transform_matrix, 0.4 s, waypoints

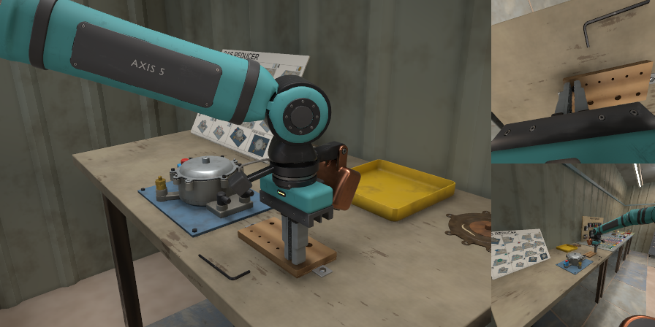R 619 -415 32, 0 0 -100, 14 99 0, 7. Base. Camera 194 -791 383, 62 70 -34, 74 -68 -5
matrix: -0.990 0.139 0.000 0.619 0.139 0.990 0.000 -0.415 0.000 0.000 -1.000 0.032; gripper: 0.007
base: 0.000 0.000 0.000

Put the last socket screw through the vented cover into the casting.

matrix: -0.999 0.042 0.001 0.620 0.042 0.999 0.001 -0.393 -0.001 0.001 -1.000 0.061; gripper: 0.005
